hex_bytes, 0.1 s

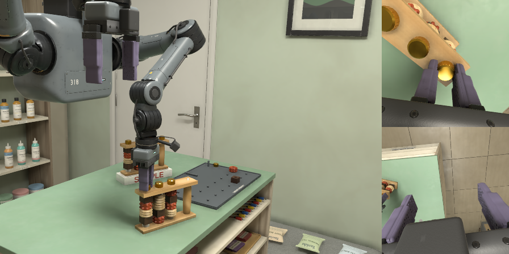R -140 48 674, 0 100 0, -43 0 -90, 94. L -124 413 1084, 0 100 0, -28 0 -96, 25. Base. Camera 563, 1 20 98, 100 -4 0

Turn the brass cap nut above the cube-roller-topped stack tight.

8008008008008008000008017FF7FA8097F8AA7FFF800800800
